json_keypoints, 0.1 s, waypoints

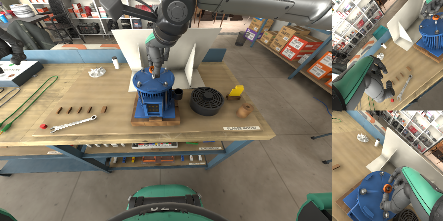R 478 29 201, -2 10 -99, 97 25 0, 18, tips 17 24 106, 17 70 108, 6 43 75, -10 41 66, -21 39 59. L 377 329 274, -1 0 -100, -98 17 1, 11, tips 18 -29 107, 17 -66 108, 7 -43 74, -10 -41 66, -21 -39 59. Base. Head -2 43. Camera 145 -2 410, 62 -2 -78, -3 -100 1
{"right": {"points": [481.2, 16.1, 320.0, 460.0, 23.8, 200.6, 496.9, 33.4, 200.7], "thumb": [17.1, 23.6, 106.4], "index": [17.1, 70.2, 107.6], "middle": [6.3, 43.4, 75.5], "ring": [-9.7, 40.5, 65.7], "little": [-21.3, 39.1, 59.3]}, "left": {"points": [377.5, 329.1, 394.1, 361.4, 331.8, 274.2, 392.1, 326.4, 274.0], "thumb": [17.7, -28.5, 106.7], "index": [17.3, -66.1, 108.2], "middle": [6.6, -43.3, 74.2], "ring": [-10.3, -40.5, 65.6], "little": [-21.4, -39.1, 59.4]}, "base": [0.0, 0.0, 0.000], "head": [-0.034, 0.749]}

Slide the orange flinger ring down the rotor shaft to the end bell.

{"right": {"points": [481.5, 17.8, 320.0, 460.3, 23.9, 200.5, 496.9, 33.4, 200.5], "thumb": [16.3, 23.8, 107.3], "index": [16.9, 69.5, 107.6], "middle": [6.3, 43.1, 74.1], "ring": [-9.8, 40.2, 66.3], "little": [-21.1, 39.2, 59.4]}, "left": {"points": [378.5, 328.0, 393.8, 362.1, 331.5, 274.0, 392.7, 325.9, 273.7], "thumb": [17.7, -27.7, 106.7], "index": [17.2, -66.1, 108.2], "middle": [6.6, -43.4, 73.9], "ring": [-9.5, -40.7, 64.8], "little": [-21.7, -39.1, 59.5]}, "base": [0.0, -0.3, 0.000]}
